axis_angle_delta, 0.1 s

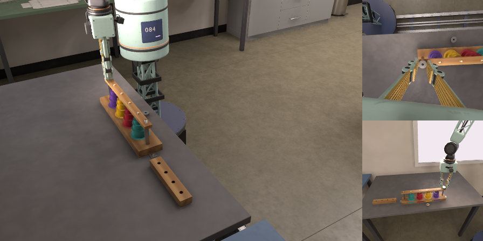R 578 -390 948, 0 0 -100, 99 -17 0, 29. Base. Camera 1868 -725 1574, -74 38 -56, 47 89 -1

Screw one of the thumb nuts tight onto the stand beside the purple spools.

position: 0.0 0.0 -0.2; rotation: 0.00 0.00 -1.00 20.3; gripper: 0.0
base: 0.0 0.0 0.0
